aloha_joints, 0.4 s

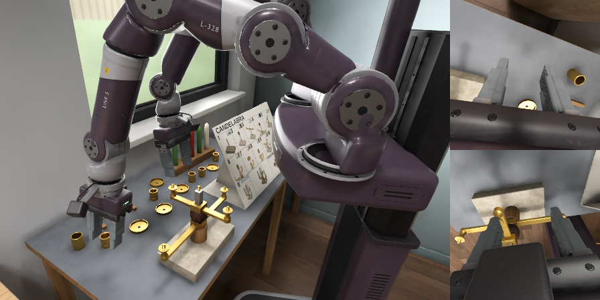R joints -23 36 27 89 13 36 35, 403 -11 207, -16 7 -98, -38 -93 0, 68. L joints 0 60 1 99 -21 13 -83, 508 211 142, 13 9 -99, 97 -24 10, 45. Torso joints 816. Base. Camera 216 614 582, 8 -89 -44, -99 -12 5
[0.007, 1.041, 0.020, 1.732, -0.375, 0.236, -1.450, 0.48, -0.406, 0.628, 0.471, 1.547, 0.219, 0.627, 0.606, 0.72, 0.816, 0.000, 0.000, 0.000]

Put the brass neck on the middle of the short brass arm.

[-0.122, 1.286, -0.064, 1.376, -0.486, 0.365, -1.722, 0.48, -0.214, 0.787, 0.467, 1.408, 0.112, 0.569, 0.479, 0.72, 0.816, 0.000, 0.000, 0.000]
